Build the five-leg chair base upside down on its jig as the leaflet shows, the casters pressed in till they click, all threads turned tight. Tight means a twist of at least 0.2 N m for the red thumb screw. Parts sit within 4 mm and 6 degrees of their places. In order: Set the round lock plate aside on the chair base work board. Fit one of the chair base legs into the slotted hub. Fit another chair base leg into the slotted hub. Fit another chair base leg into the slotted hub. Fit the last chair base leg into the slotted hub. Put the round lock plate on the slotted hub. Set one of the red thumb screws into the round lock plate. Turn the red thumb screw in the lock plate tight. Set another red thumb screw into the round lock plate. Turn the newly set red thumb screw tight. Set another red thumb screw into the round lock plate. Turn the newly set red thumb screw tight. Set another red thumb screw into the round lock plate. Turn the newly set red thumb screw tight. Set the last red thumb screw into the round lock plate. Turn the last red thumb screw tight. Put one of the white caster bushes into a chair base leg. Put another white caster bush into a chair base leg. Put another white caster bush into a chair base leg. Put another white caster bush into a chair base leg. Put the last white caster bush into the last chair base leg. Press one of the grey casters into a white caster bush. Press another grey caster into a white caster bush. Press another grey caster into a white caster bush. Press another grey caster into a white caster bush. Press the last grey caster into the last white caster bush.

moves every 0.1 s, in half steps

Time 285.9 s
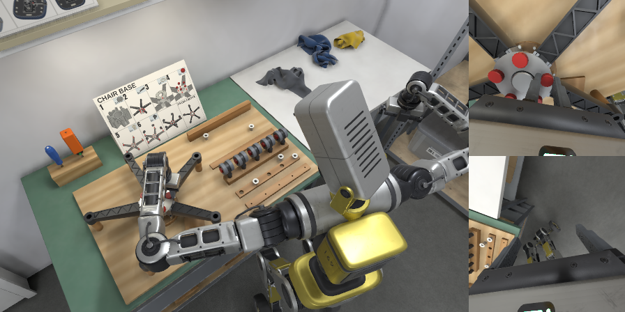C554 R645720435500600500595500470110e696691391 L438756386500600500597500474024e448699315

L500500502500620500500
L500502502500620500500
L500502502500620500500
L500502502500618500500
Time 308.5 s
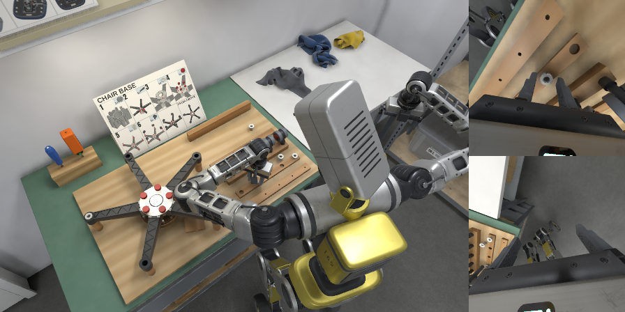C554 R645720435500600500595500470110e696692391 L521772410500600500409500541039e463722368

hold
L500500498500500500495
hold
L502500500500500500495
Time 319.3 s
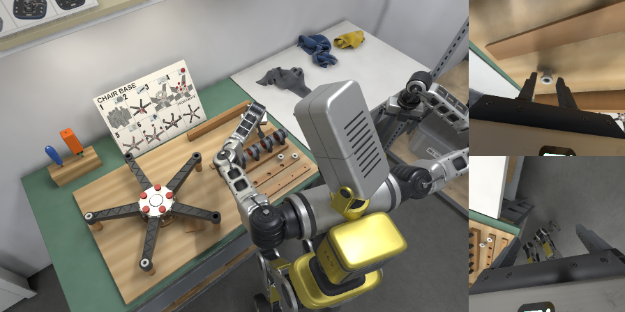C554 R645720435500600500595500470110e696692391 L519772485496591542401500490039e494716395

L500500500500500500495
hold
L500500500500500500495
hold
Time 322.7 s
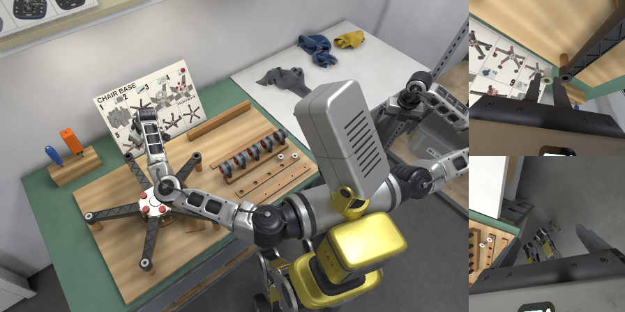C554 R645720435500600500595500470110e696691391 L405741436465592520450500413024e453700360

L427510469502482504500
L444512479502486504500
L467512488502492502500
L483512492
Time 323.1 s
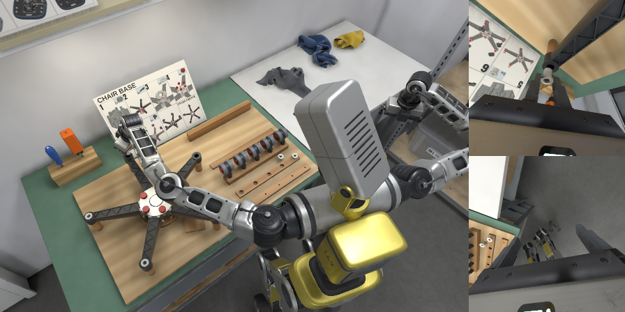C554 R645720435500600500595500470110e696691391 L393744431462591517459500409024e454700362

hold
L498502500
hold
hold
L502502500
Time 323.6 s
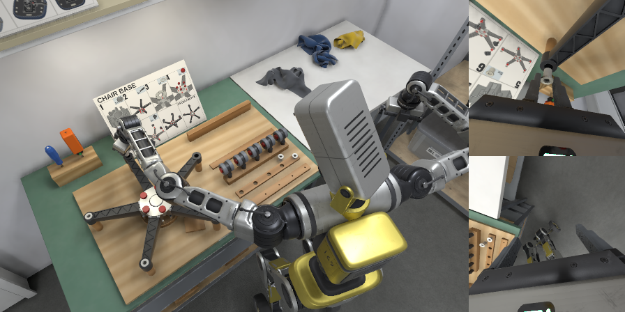C554 R645720435500600500595500470110e696691391 L391745430461591517459500409024e454700362

L502504500
L500508498
L500510498
L500514500
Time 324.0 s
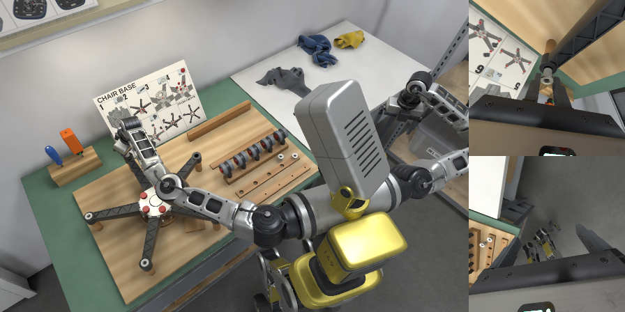C554 R645720435500600500595500470110e696691391 L391746430461591517459500409024e454701361

L500518500
L500520502
L500516500
L500510500
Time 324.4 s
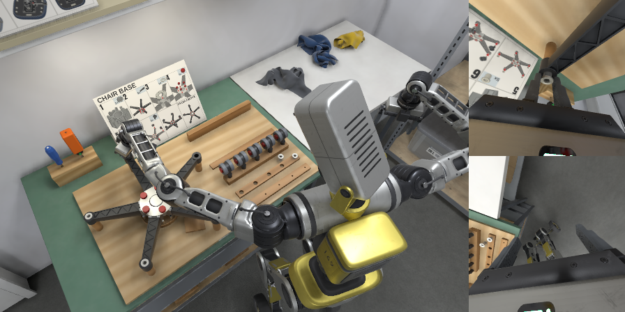C554 R645720435500600500595500470110e696691391 L391750430461591517459500409024e454703362

L500504500
hold
hold
hold
L500500500500500500515
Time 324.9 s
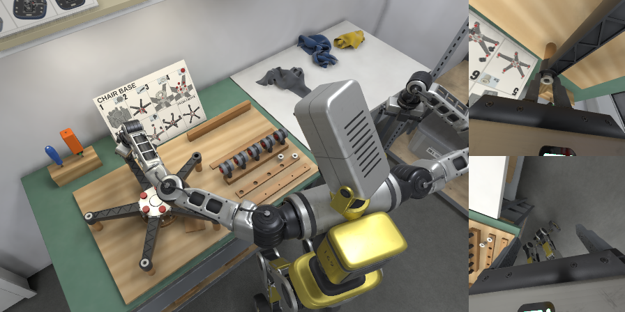C554 R645720435500600500595500470110e696691391 L391751430461591517459500409024e454703362

hold
hold
hold
L500496500
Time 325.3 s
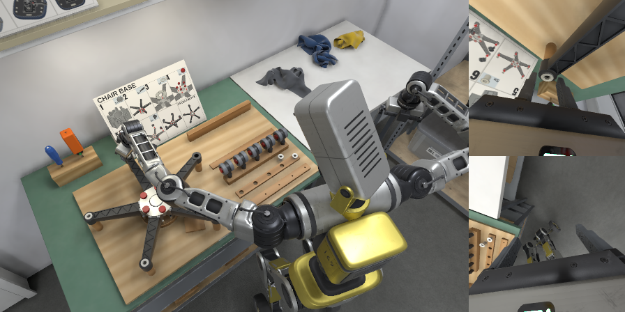C554 R645720435500600500595500470110e696691391 L391751430461591517459500409039e454703362

L500488500
L512478499
L534472502498500496500
L562474505497498494500e488486481
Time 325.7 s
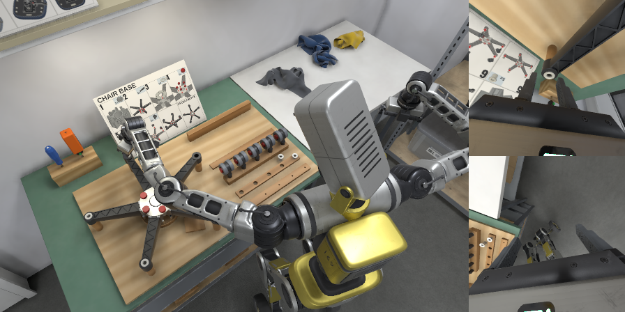C554 R645720435500600500595500470110e696691391 L397746430463591517459500409039e453702360

L588478508495500491500e489488475
L608486506495500487500e490498479
L622488508494500485500
L628492509492500485500
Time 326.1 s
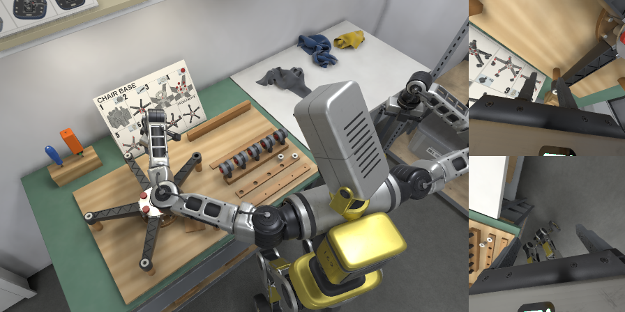C554 R645720435500600500595500470110e696692391 L421742432471595513459500409039e451701355

L632492511494500485500
L632496511494500485500
L632498509494500483500
L634500509494500483500
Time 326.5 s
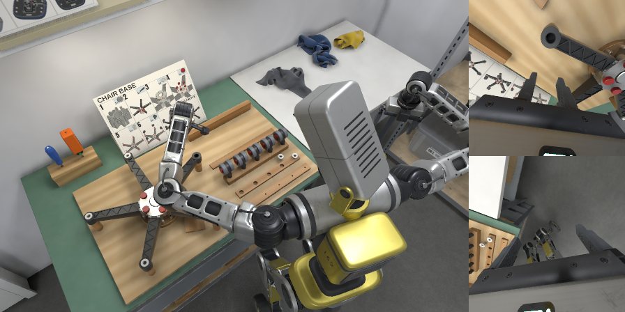C554 R645720435500600500595500470110e696692391 L450741434481598509460500409039e452702358

L634500509492500485500
L634502511492500485500
L632504511494500485500e527506547
L632504509494500485500e527494545
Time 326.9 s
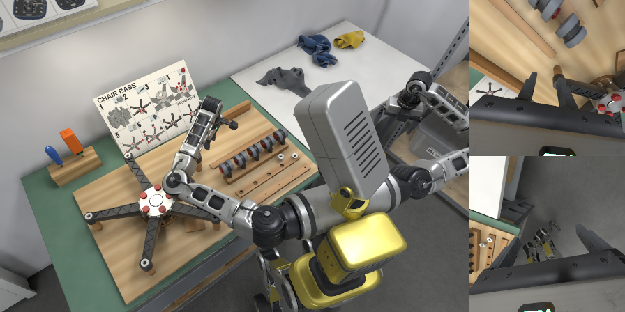C554 R645720435500600500595500470110e696692391 L479742436491600503460500409039e457704367

L632506509494500483500e531492548
L630508511494500483500
L630510511494500485500
L630512509494500485500
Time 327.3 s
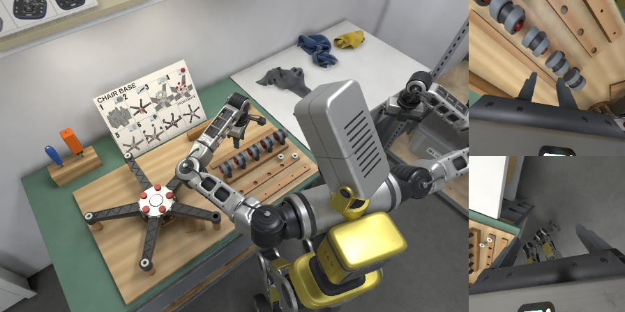C554 R645720435500600500595500470110e696691391 L508743438503600499460500409039e466705379

L630512509494500485500
L628516511494500485500
L628520511494502485500
L626526508496502485500e568516542
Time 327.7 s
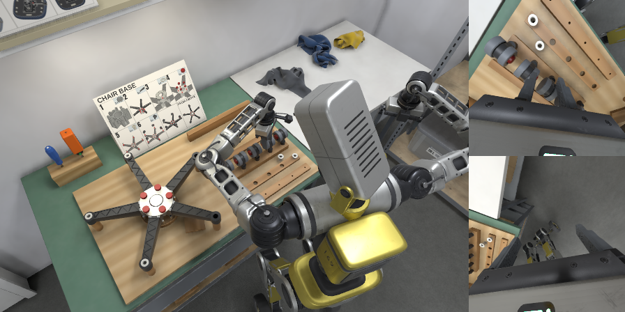C554 R645720435500600500595500470110e696691391 L536747440513599493459500409039e480709390

L624532508495500487500
L614538509495500487500
L596544507497500490500
L570546506499500492500
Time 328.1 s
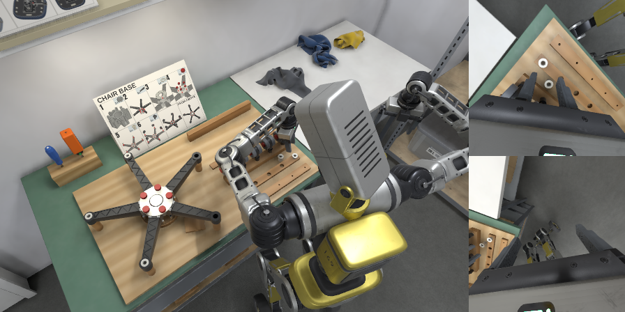C554 R645720435500600500595500470110e696691391 L560756441521597490459499409039e496714397

L546546503499500494500
L526538503
L510526501
L502516500
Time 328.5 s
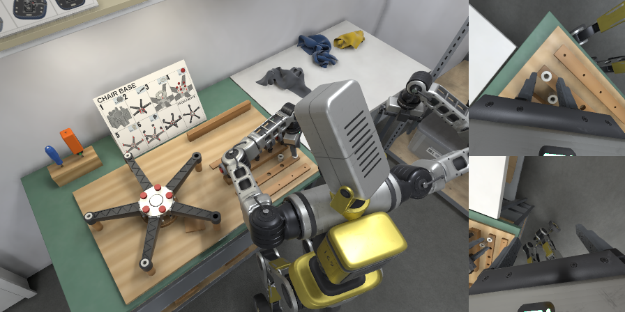C554 R645720435500600500595500470110e696691391 L565764442523597489459500409039e501718397

hold
hold
hold
L498504500
L498512500
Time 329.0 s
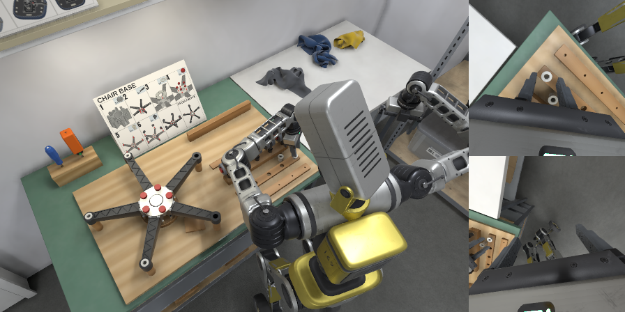C554 R645720435500600500595500470110e696691391 L565764442523597490459500409039e501719397

L500522500
L500530500
L500526500500500498500
L500518500
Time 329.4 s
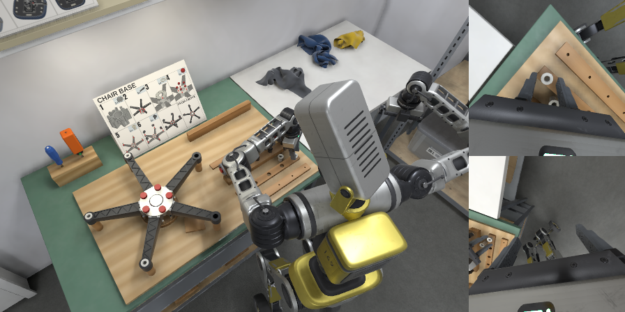C554 R645720435500600500595500470110e696691391 L565770442524597489459500409039e501721396

L500510500
L500506500
hold
hold
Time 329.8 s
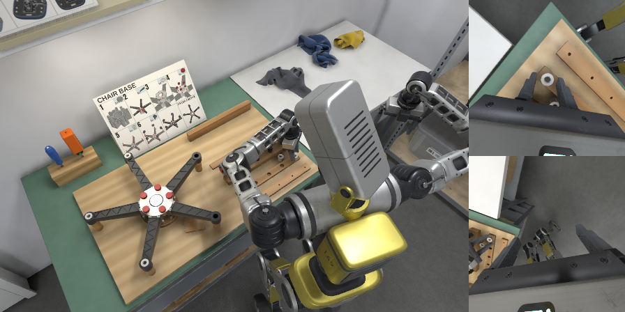C554 R645720435500600500595500470110e696691391 L565771442524597490459500409039e501722396

L500500500500500500495
hold
L500500500500500500495
L500500500500500500495
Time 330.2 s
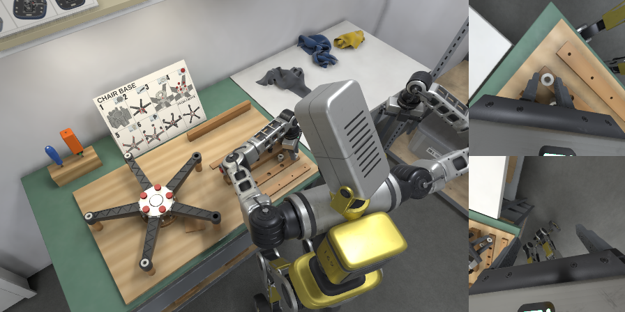C554 R645720435500600500595500470110e696691391 L565771442524597490459500409031e501722396

L500500500500500500495
L500500500500500500495
L500500500500500500495
hold
hold
L500500500500500500495
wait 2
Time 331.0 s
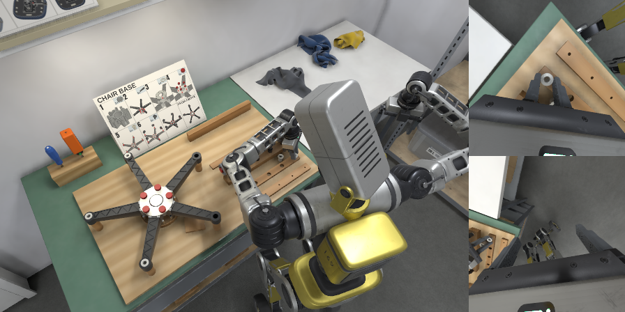C554 R645720435500600500595500470110e696691391 L565771442524597490459500409024e501722396

L500494500
L500484500
L500470500
L496458498
